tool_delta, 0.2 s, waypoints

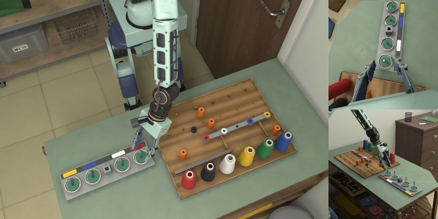R -100 1137 461, -32 89 -32, -70 0 72, 56. Base. Camera 1221, -2 87 48, 100 2 0

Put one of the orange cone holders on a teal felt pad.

R493481464499500502500 B500500500
